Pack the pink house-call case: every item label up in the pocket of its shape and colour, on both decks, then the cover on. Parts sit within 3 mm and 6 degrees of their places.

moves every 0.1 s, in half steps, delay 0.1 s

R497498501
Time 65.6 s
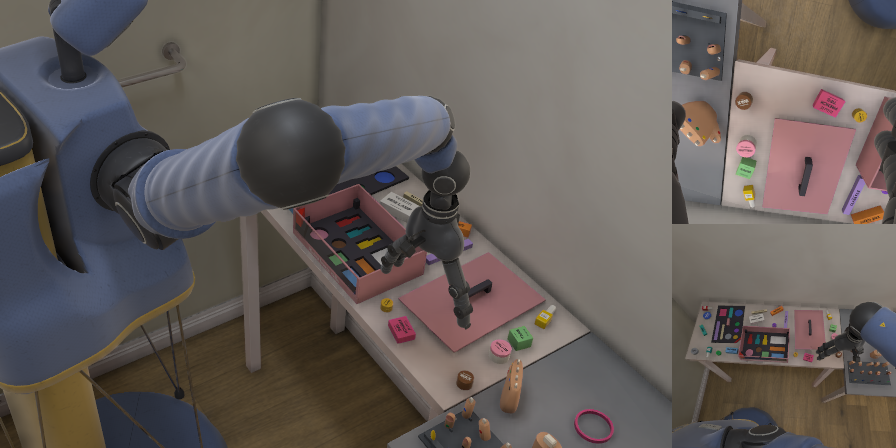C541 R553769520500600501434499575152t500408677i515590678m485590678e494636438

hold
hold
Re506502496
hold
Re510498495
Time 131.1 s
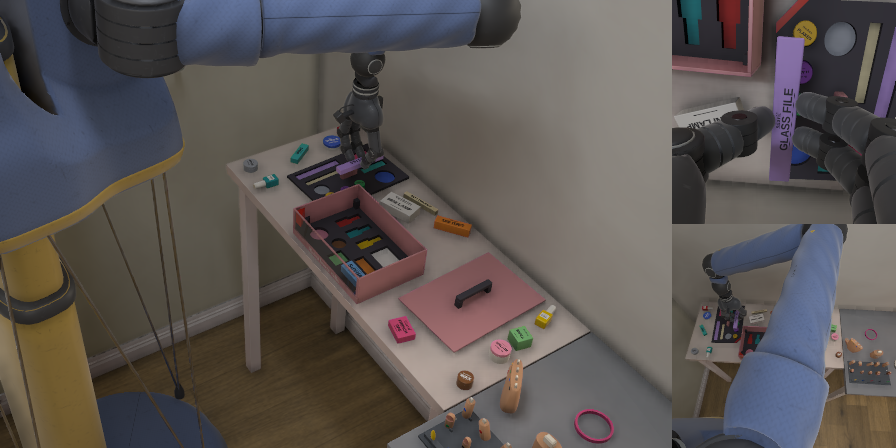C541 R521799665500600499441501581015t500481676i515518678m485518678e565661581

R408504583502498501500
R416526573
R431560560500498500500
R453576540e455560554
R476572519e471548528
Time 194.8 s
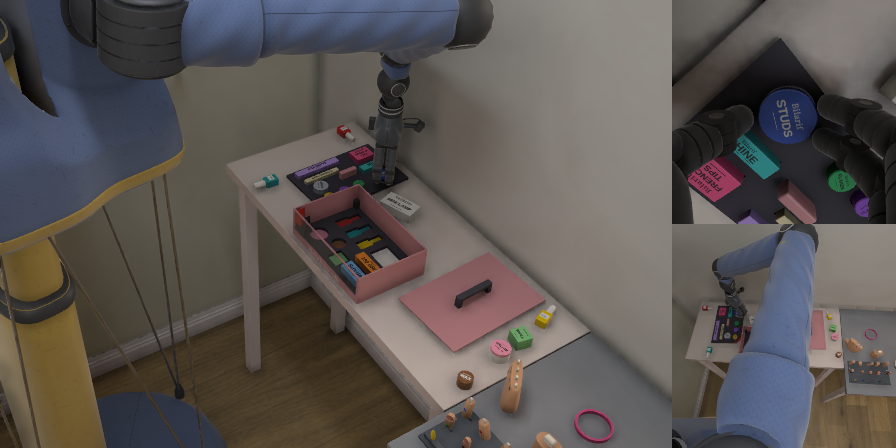C541 R544822680501600505488505401050t500464677i515536678m485536678e560669590

R498472499
R498466499t500499500
R497468501
R497478501t500499500
Rt500499500
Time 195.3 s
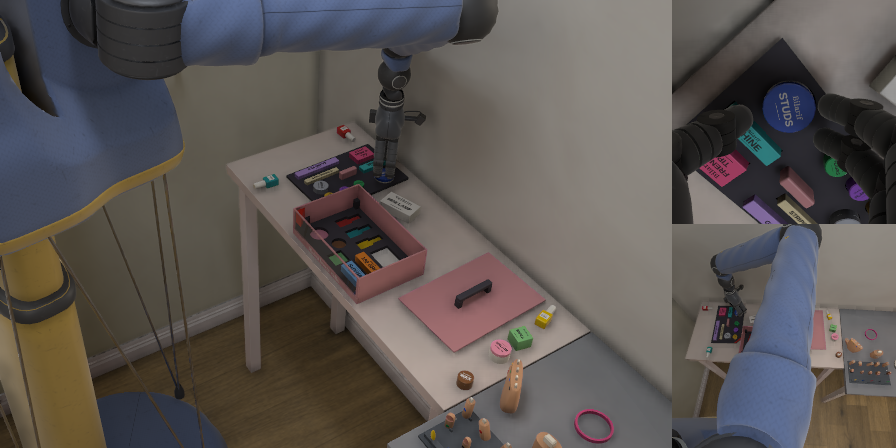C541 R544815680501600505488505401051t500463677i515536678m485536678e561665589

hold
hold
R496478499500502500500t500496500i500504500m500504500
R496456499500508500500t500487500i500513500m500513500
R497440490499532502500t500480500i500520500m500520500
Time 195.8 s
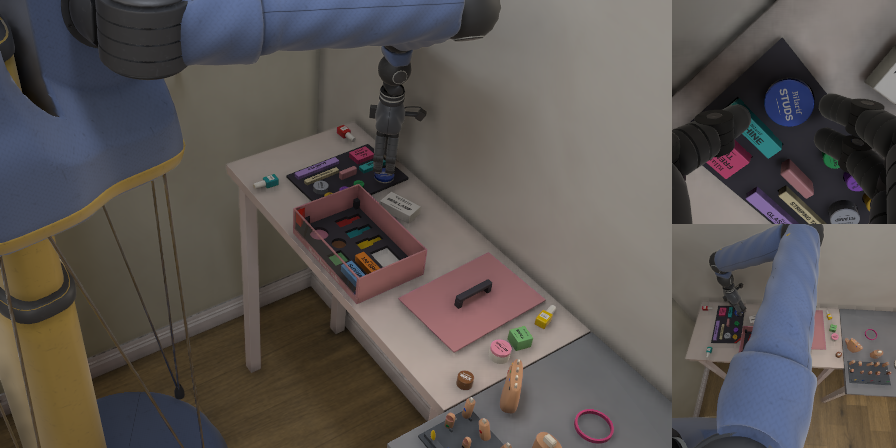C541 R543811680501600505485505401061t500458677i515541678m485541678e562662588

R496436477499556504500t500482500i500518500m500518500e518482468
R493452461499568504500
R491470450497574503500
R493486444497578503500
R494496447497576503500
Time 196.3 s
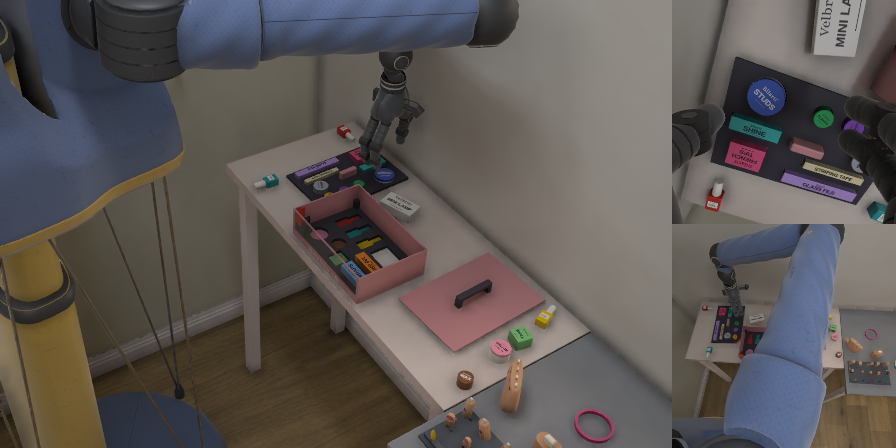C541 R542800669501600504428503431096t500440677i515558678m485558678e568662574

R498498448497576503500e513522454
R506498449497576501500
R514498452497576501500
R524500453497578501500
R530508458497576501500
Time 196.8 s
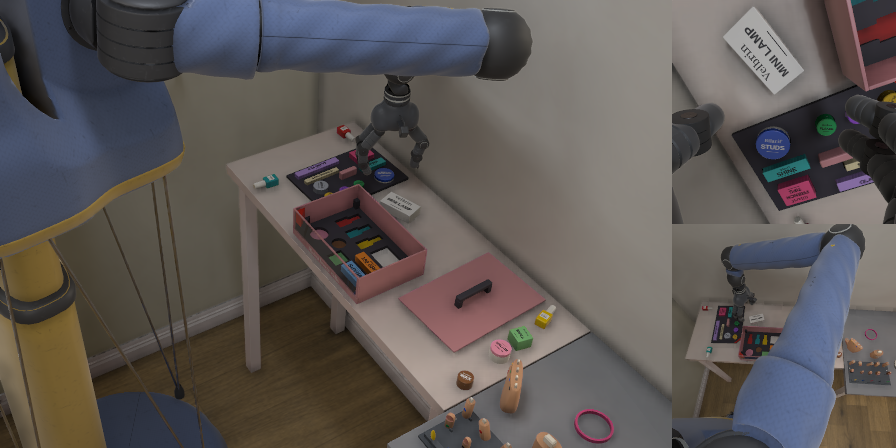C541 R546800655500600502400500498096t500440677i515558678m485558678e572668559

R533520463497576501500e504526461
R527536474497570501500
R514548484498560499500
R505548491498544499500
R501534498501526498500
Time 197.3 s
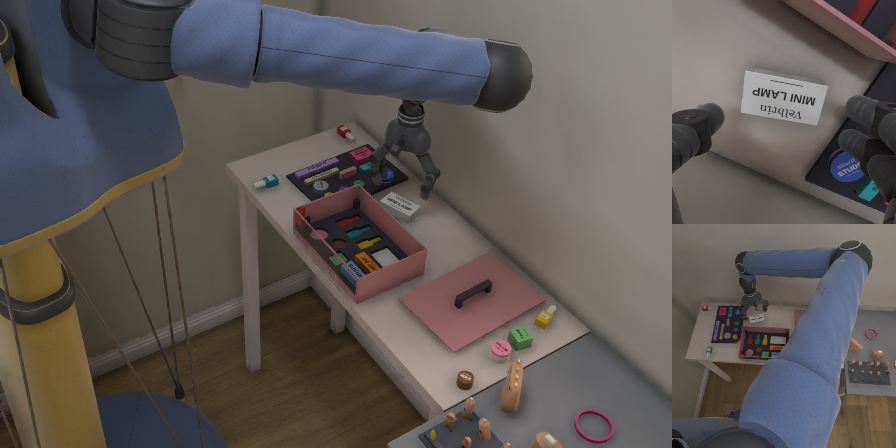C541 R552809648499600500415500553096t500440677i515558678m485558678e572676552

R498518499501512498500
hold
hold
hold
hold
R496510500
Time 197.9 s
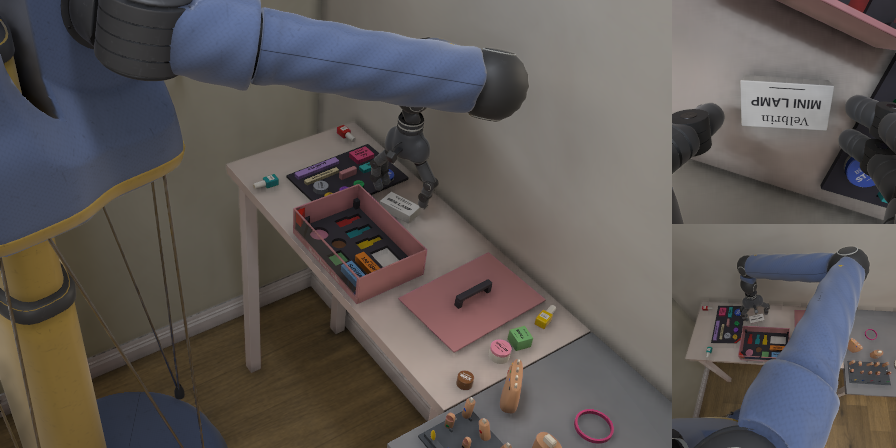C541 R552813648500600500420500560096t500440677i515558678m485558678e571680552

R494524500
R494530500
R496528500
R496522500
R498516499e497506508
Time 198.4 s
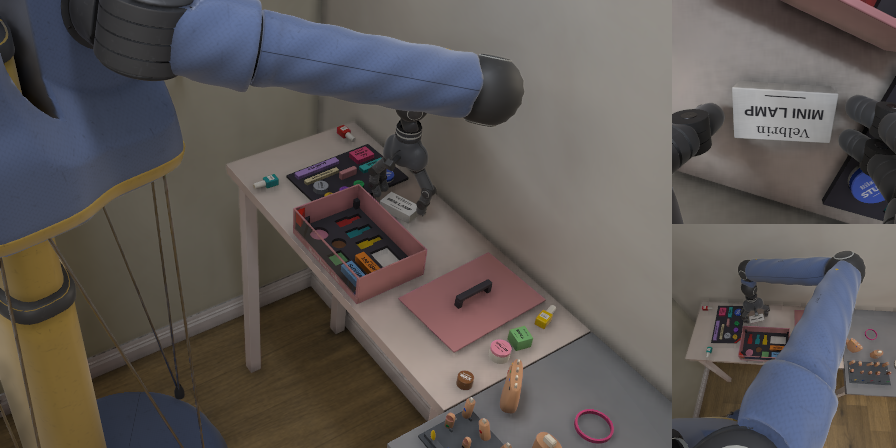C541 R552820648500600500420500560096t500440677i515558678m485558678e569685553

R498506499e498502506
hold
hold
hold
Rt500506500i500495500m500495500
R497498501
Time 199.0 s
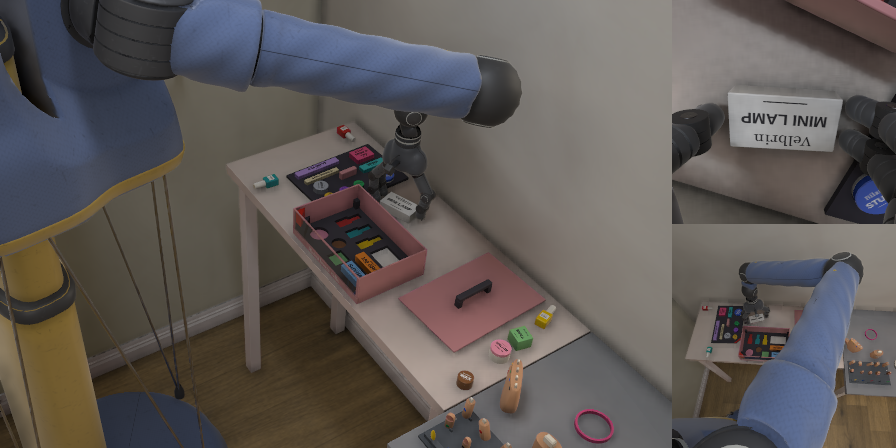C541 R552822648500600500420500560096t500440677i515558678m485558678e569685554

Ri500495500m500495500
Ri500495500m500495500
Rt500499500i500495500m500499500
Rt500502500i500498500m500498500
Rt500507500i500497500m500496500
Rt500512499i500494500m500493500
R498486499m500493500
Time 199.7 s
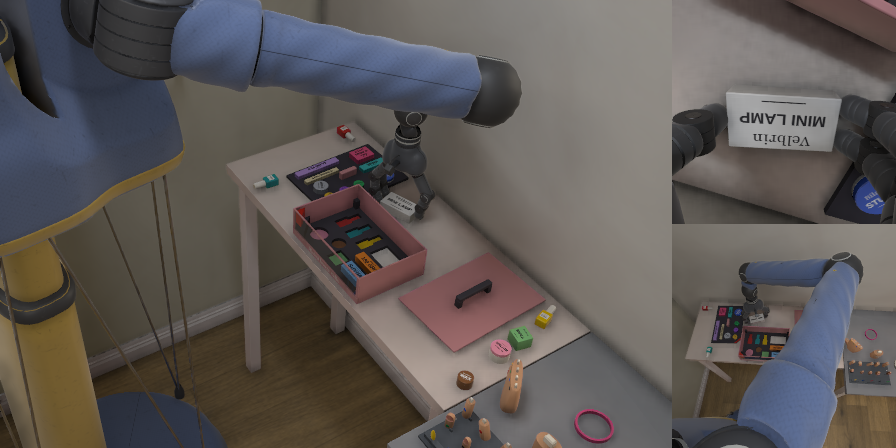C541 R552822648500600500420500560085t500445677i515553678m485553678e569685554

R498466499t500511499i500491500m500491500
R495438496496502499500
R493410489493508495500
R491398471490512492500e514446490
R485402443488514491500e515442482
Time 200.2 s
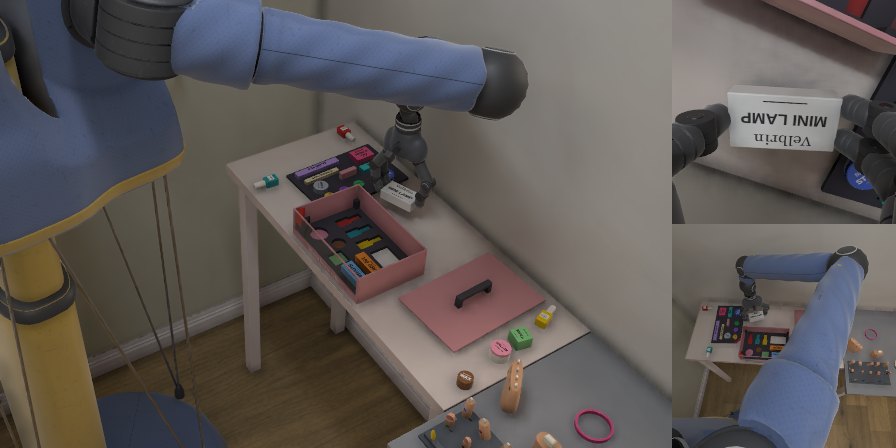C541 R551807646502600497423504563084t500446676i515553678m485553678e572675551

R479424418486516491500e515428482
R476452397485518488500e513408494
R476480387483520487500e508408507
R475500382483520487500e504444500
R475526393485518488500e502500490
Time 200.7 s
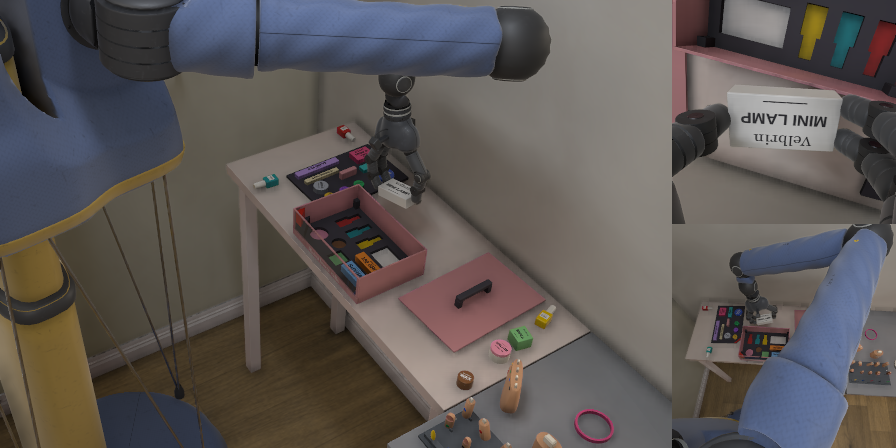C541 R546794620512598485435519574084t500446676i515553678m485553678e575655548

R480560410487516489500e498542495
R486576439490512492500e494554511
R491570471493508495500
R495554492495504496500
R494536498
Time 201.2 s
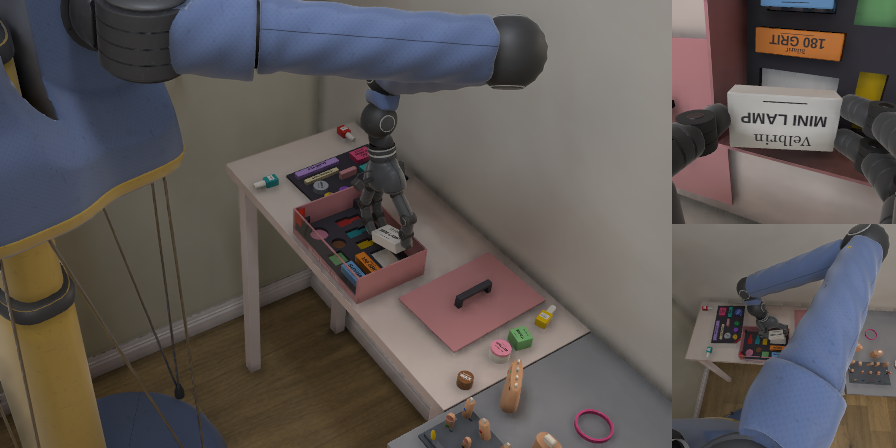C541 R543811602517595475446530579084t500446676i515553678m485553678e574666551

R496518500
R496504499
hold
hold
hold
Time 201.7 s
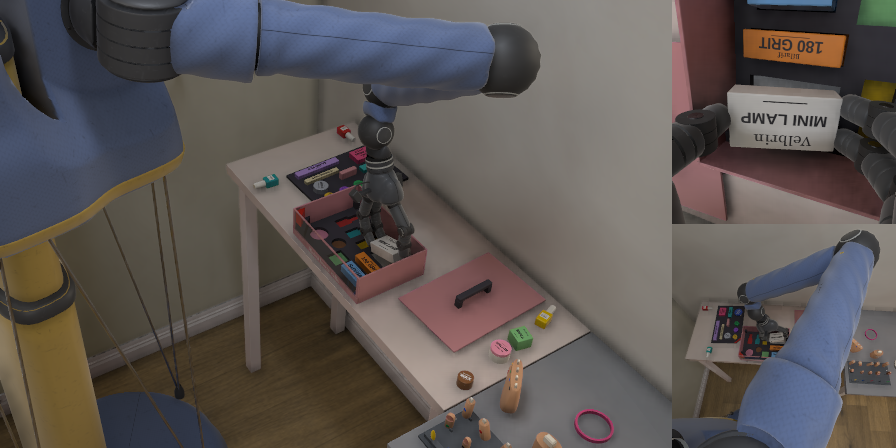C541 R543815602518595474446531579084t500446676i515553678m485553678e573668551

R496500500500502500500
R494504500
R494506500500502500500
R496506500
R497504501
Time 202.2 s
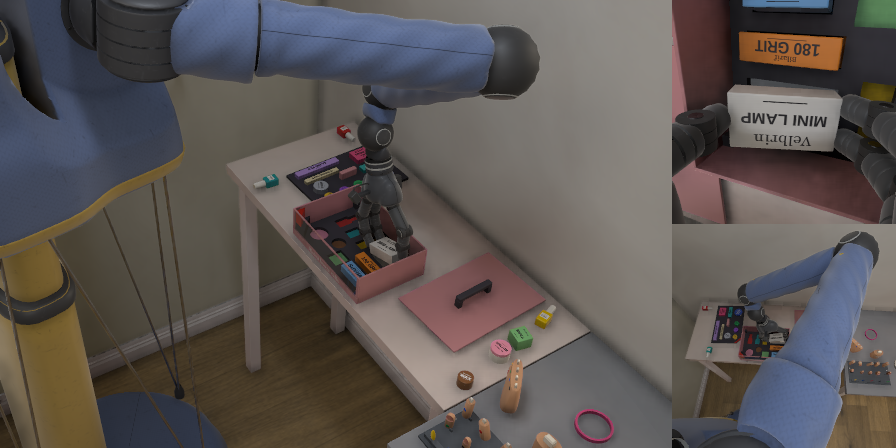C541 R542816602517595474447531579084t500446676i515553678m485553678e573670551

R498502499
R498500499
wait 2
Rt500508500i500493500m500493500
Rt500503500i500498500m500498500
Rt500499500i500501500m500501500
Rt500498500i500502500m500502500
Rt500497500i500503500m500504500
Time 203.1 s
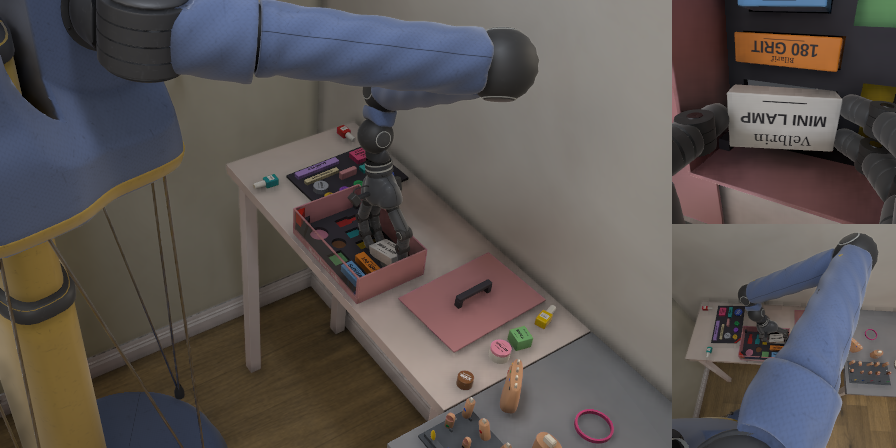C541 R543817602517595474448531579087t500444677i515554678m485554678e573670552

Rt500497500i500504500m500504500
Ri500504500m500504500
Rm500504500
R497496501i500503500
R497480501i500503500
R498462499i500501500
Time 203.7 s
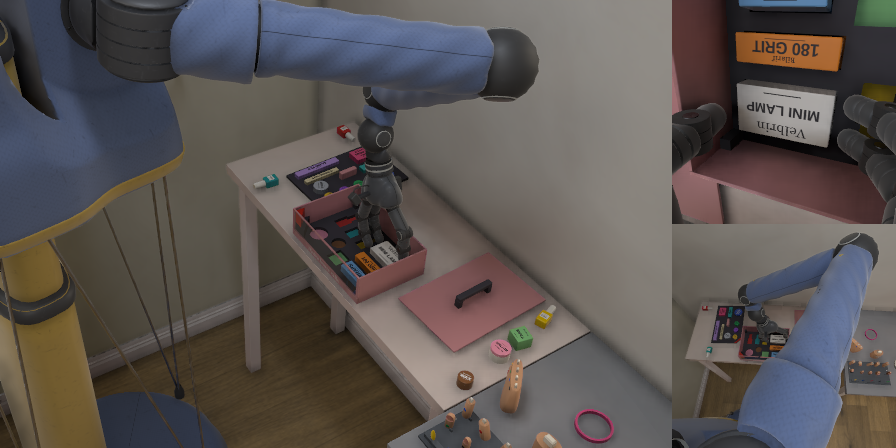C541 R543816602517595474447531579094t500441677i515558678m485558678e573669551

R497450501m500499500e505468491
R496452500i500499500m500499500e505470493
R497468501e504478495
Re501496496
hold
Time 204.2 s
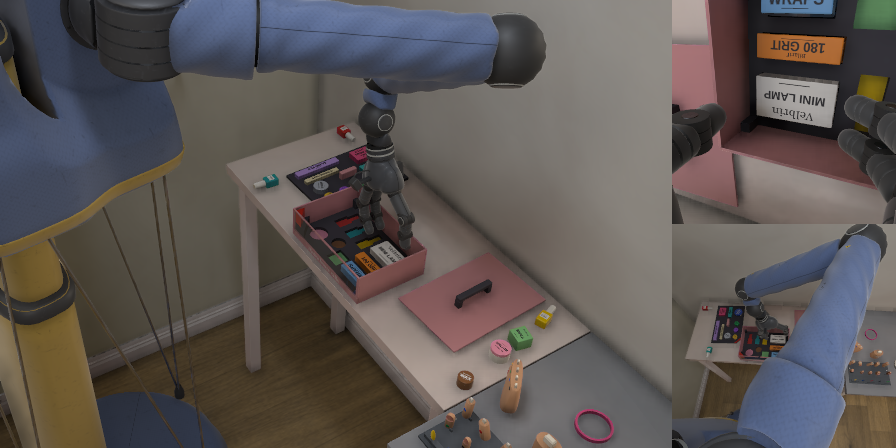C541 R542807602517595474447531579094t500441677i515558678m485558678e574663550

hold
R498478499t500503500i500496500m500496500
R506458496502500501500t500511500i500488500m500488500
R531448484504498501500t500511500i500488500m500488500
R559448468505498504500t500511500i500488500m500488500
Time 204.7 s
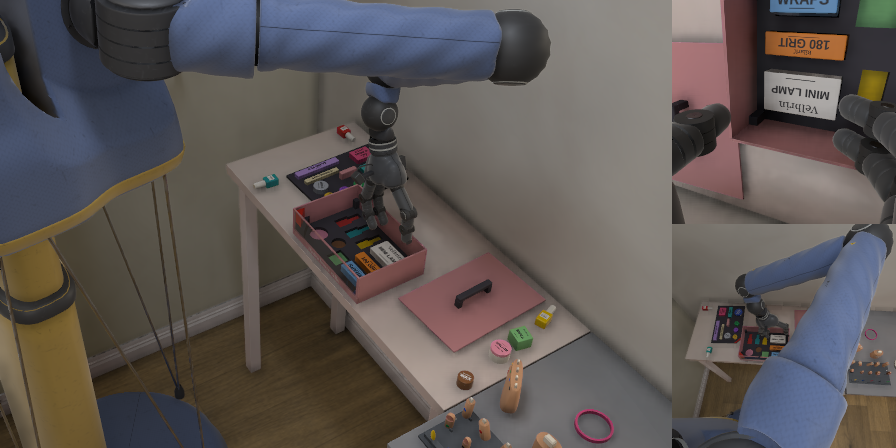C541 R546800601517596476447529579076t500450677i515548678m485549678e576658544

R583466454507498505500t500511500i500488500m500488500e510462391
R598488447509498503500t500512500i500488500m500488500e503474386
R605496447509498503500t500512500i500488500m500488500
R605496447509496503500t500512500i500489500m500489500
R605494447511496504500t500503499i500497499m500497499e488494387
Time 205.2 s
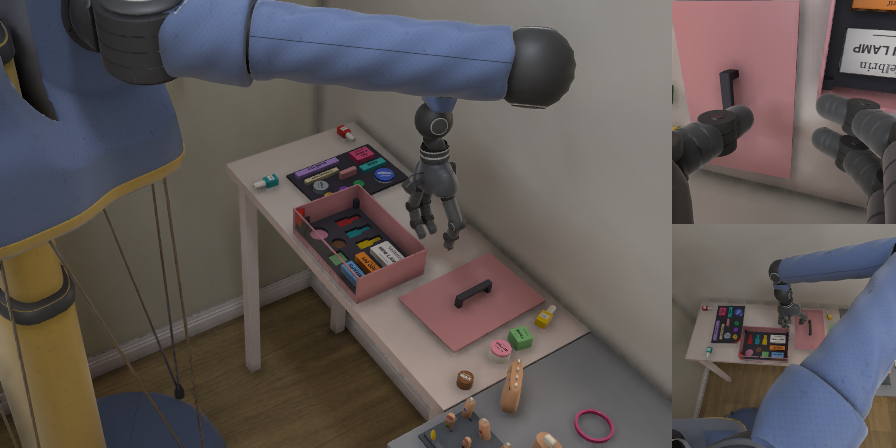C541 R573796587513598484443521580041t500467677i515531678m485531678e576652513

R603496446511496504500t500503500i500497500m500497500e486492399
R601496446512496502500t500503500i500498500m500498500e484494411
R604496444512496502500t500507499i500495499m500495499e482498421
R604498444512496502500t500501500i500499500m500499500e482504432
R603498446512496502500t500504499i500496499m500496499e485504448
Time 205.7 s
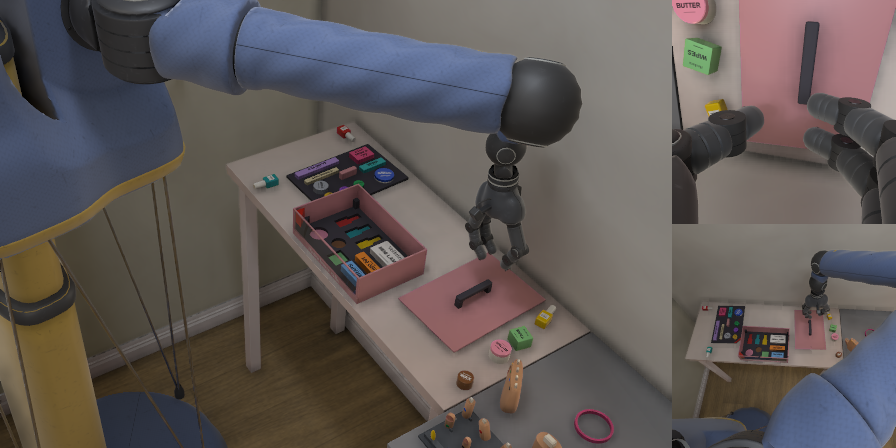C541 R603796572508600495440509579031t500473676i515527677m485527677e572650489

R600510447512496502500t500498501i500500501m500500501e490508464
R594522452510498502500
R571546462508498501500
R543564475506498500500t500499500
R517560487
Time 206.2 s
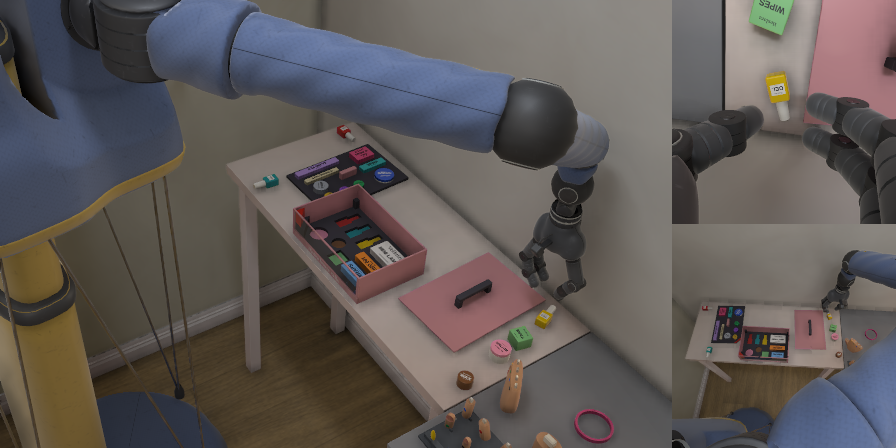C541 R626807561505600503437500578033t500472677i515527678m485527678e571655485

R503540497
R495518502
hold
R496496500
hold
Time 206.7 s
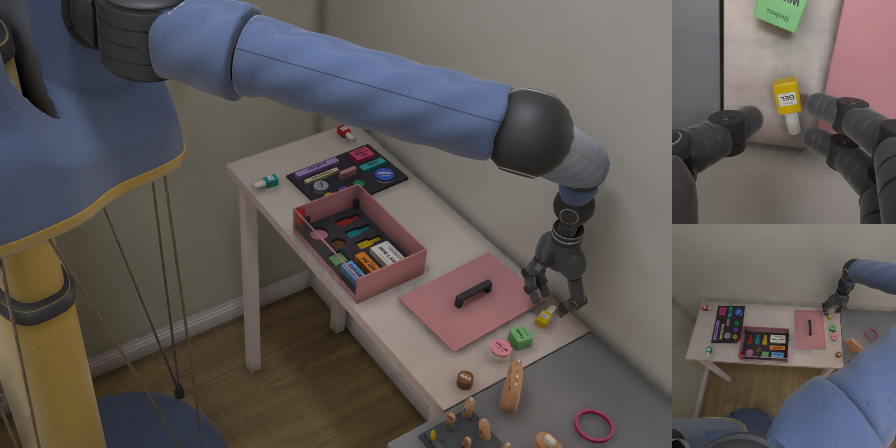C541 R626812561505600504437500578033t500472677i515527678m485527678e571658487

R497500501500498500500
R495510502500484500500
R491524501500470500500e498524506
R492532499500466500500e500532511
R492534497500470500500
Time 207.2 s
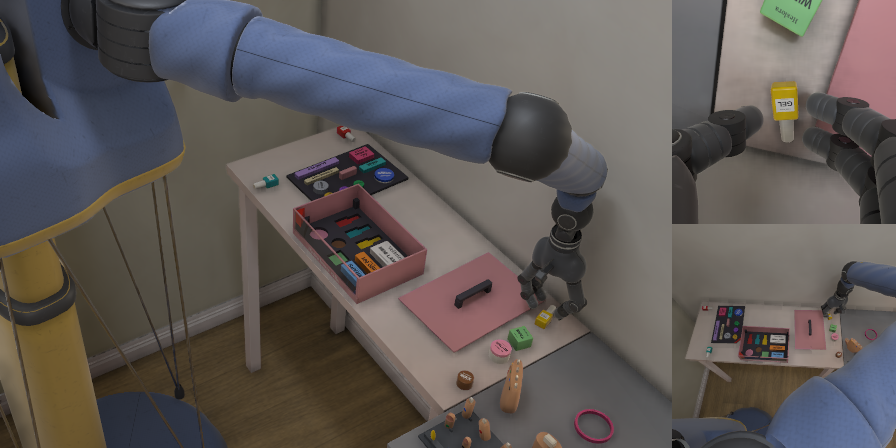C541 R626818561504600505424500565033t500472677i515527678m485527678e571662488

R496526500
R496518500500496500500
R496508500
hold
R498494499501500498500
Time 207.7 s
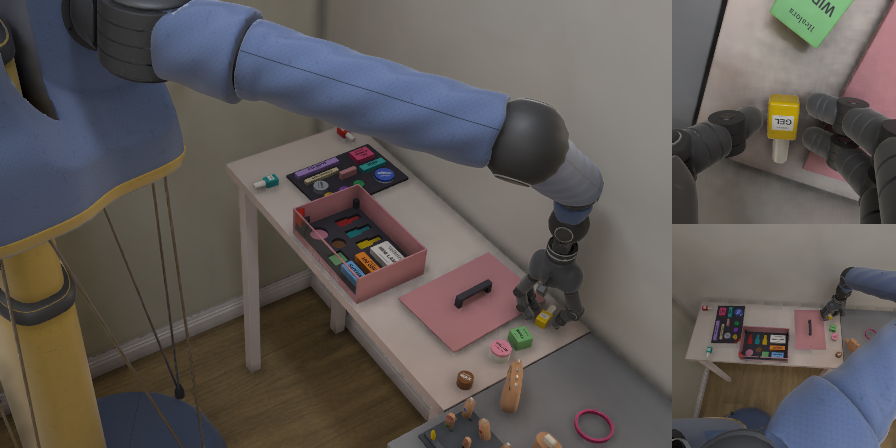C541 R625823561504600505419500559033t500472677i515527678m485527678e571664490

hold
Rt500504500i500495500m500495500
Rt500505500i500494500m500494500
Rt500505500i500494500m500494500
Rt500505500i500494500m500494500
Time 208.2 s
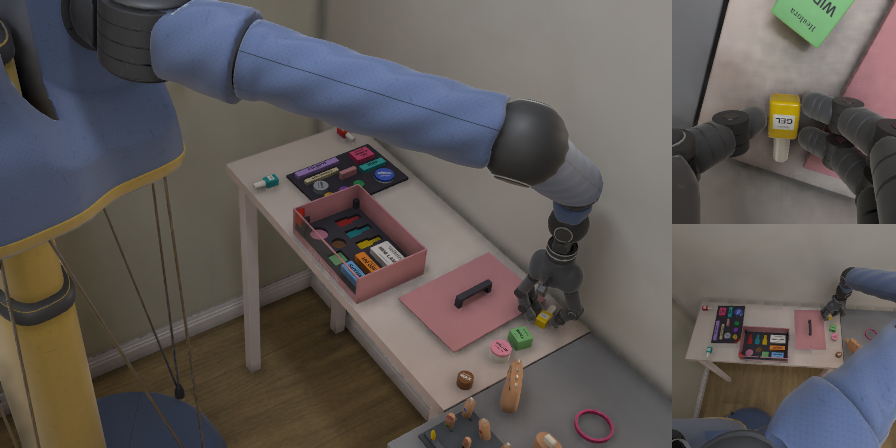C541 R625823561504600505419500559025t500475677i515522678m485523678e571664489

Rt500501500i500498500m500494500
Rt500503499i500497499m500497499
Rt500507497i500494497m500495497
Rt500511496i500492497m500493497
R497494501
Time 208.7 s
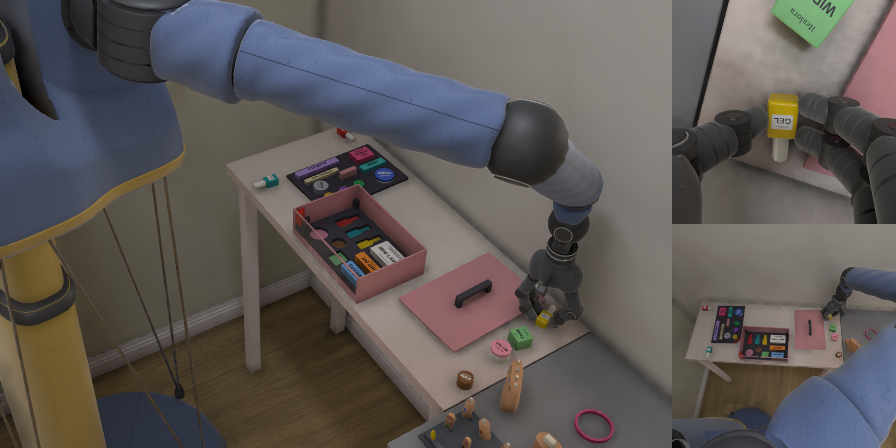C541 R625823561504600505419500559021t500477676i515520678m485520678e571664489

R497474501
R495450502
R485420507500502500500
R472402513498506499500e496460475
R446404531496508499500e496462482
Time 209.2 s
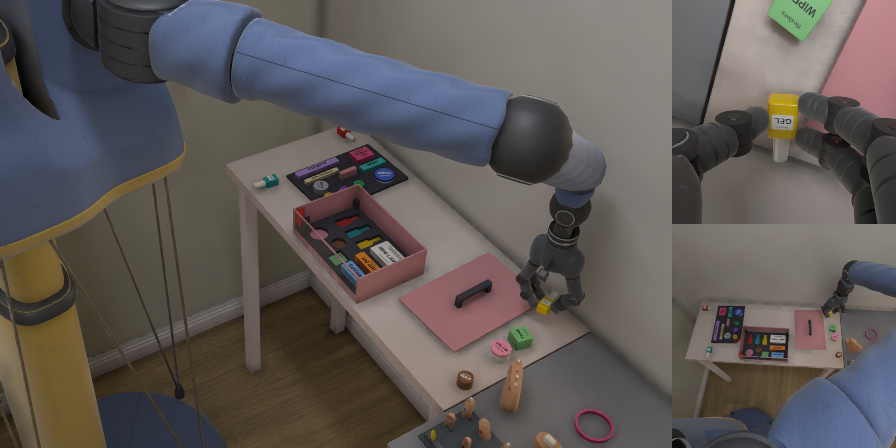C541 R623807562505600505421501561020t500477676i515520678m485520678e570657483

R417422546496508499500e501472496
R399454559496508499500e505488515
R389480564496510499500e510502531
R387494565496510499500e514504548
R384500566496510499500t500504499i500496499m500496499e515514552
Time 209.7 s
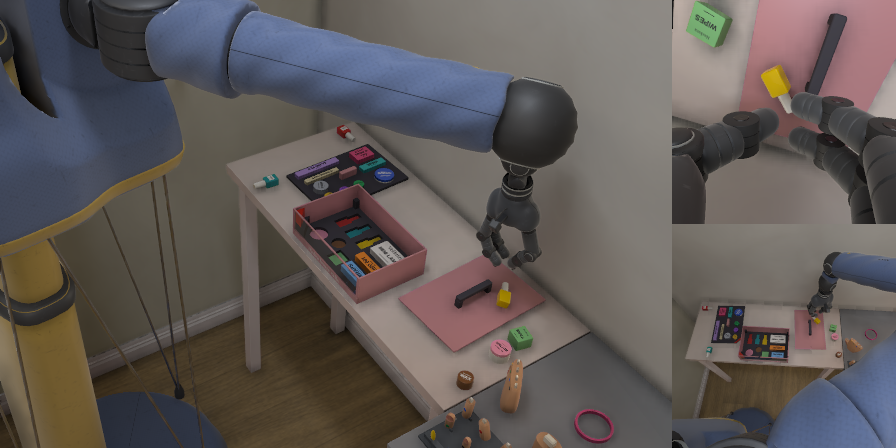C541 R596796578508600501426505567005t500486673i515513676m485514676e571652486

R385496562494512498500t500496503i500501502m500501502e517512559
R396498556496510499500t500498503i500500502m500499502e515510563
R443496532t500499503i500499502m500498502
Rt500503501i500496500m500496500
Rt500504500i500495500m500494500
